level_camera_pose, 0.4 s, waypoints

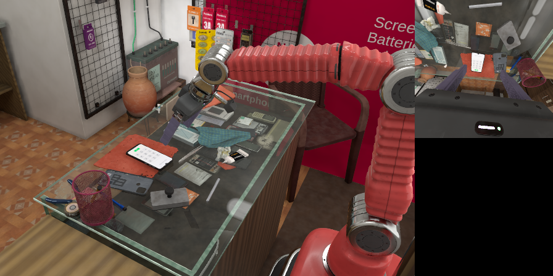R -68 579 851, -39 89 26, -54 1 -84, 99. Camera 772, 2 58 82, 100 -4 0
R483645463461589526446501416099

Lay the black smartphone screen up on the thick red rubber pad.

R463671485446576536444499417099
